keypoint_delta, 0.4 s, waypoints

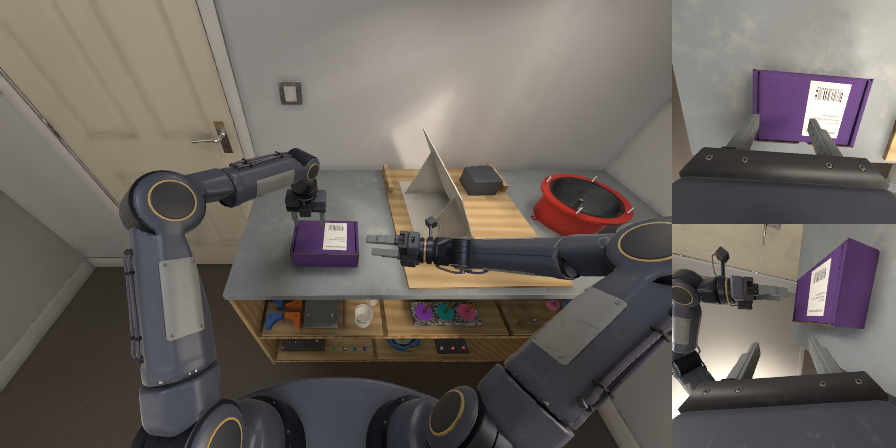R 103 544 422, -93 24 28, 29 94 19, 70. L -84 571 539, 0 99 10, 100 0 -3, 70. Base. Head 0 47. Camera 718, 0 73 68, 100 0 0

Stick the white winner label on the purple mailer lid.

R500500500500501501500501501 L422472460500499507500499507 B500500500
